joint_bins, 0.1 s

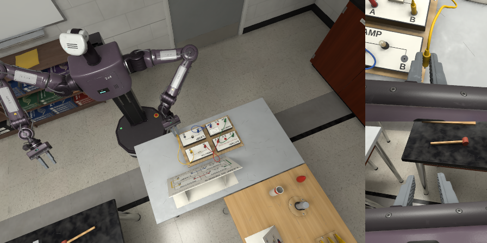R joints 15 138 -65 128 25 11 -78, 419 -451 287, 79 20 -57, 24 -97 0, 36. L joints 97 78 -126 130 -36 -45 -51, 451 285 123, 60 7 -80, 11 -99 0, 11. Torso joints 720. Base. Camera 1001 237 1437, -43 8 -90, 35 93 -8

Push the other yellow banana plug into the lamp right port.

128 128 128 128 128 128 128 83 122 142 121 127 163 139 86 0 128 128 128 128
